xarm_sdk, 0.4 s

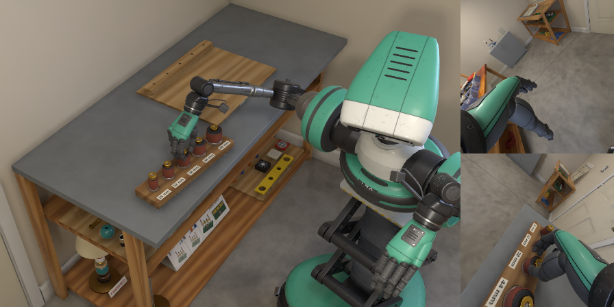R 371 -537 96, 0 -1 -100, 99 17 0, 29, tips 15 24 125, 24 68 126, 6 68 125, -9 40 66, -22 39 59. L 440 250 308, 0 0 -100, -100 0 0, 96, tips 15 12 123, 21 -106 124, 4 -106 125, -13 -107 122, -28 -104 102. Base. Camera 1227 555 1337, -52 -54 -67, -72 69 1
right.set_servo_cartesian([371.2, -537.1, 96.4, 180.0, 0.5, 99.7])
right.set_gripper_position(259)
right.move_thumb(14.6, 23.8, 124.9)
right.move_index(23.7, 68.1, 125.6)
right.move_middle(6.5, 68.0, 125.4)
right.move_ring(-9.5, 39.8, 66.2)
right.move_little(-21.7, 38.6, 59.5)
left.set_servo_cartesian([440.4, 249.6, 308.5, 180.0, 0.0, -90.0])
left.set_gripper_position(850)
left.move_thumb(15.1, 12.0, 123.1)
left.move_index(21.1, -105.7, 124.2)
left.move_middle(4.0, -106.2, 125.3)
left.move_ring(-12.5, -106.9, 121.5)
left.move_little(-28.1, -104.4, 102.2)
base.move(0.0, 0.0, 0.0)

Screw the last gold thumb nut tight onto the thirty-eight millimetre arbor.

right.set_servo_cartesian([364.7, -571.3, 96.3, 179.9, 0.3, 99.7])
right.set_gripper_position(238)
right.move_thumb(16.2, 26.3, 124.0)
right.move_index(23.3, 67.5, 125.0)
right.move_middle(5.9, 67.0, 125.1)
right.move_ring(-9.5, 39.9, 66.4)
right.move_little(-21.5, 38.6, 59.5)
left.set_servo_cartesian([440.8, 249.7, 308.2, 180.0, 0.0, -90.0])
base.move(0.1, 0.2, 0.0)
